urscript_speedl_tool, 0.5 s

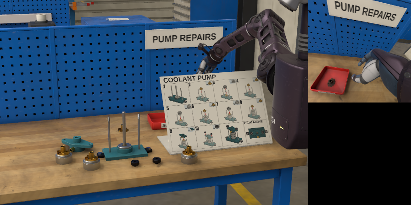R 180 490 1953, -50 87 4, 8 0 100, 18, tips 13 18 104, 13 61 105, 6 36 63, -9 33 55, -18 33 50. Base. Camera 712, 0 30 96, 100 0 0

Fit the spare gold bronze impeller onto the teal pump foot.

speedl(in_tool([0.000, -0.001, 0.000, 0.00, 0.00, 0.00]), a=5)
rq_move(199)
set_thumb([0.000, 0.000, 0.000])
set_index([0.000, 0.000, 0.000])
set_middle([0.000, 0.000, 0.000])
set_ring([0.000, 0.000, 0.000])
set_little([0.000, 0.000, 0.000])
set_base([0.267, 0.031, -0.207])
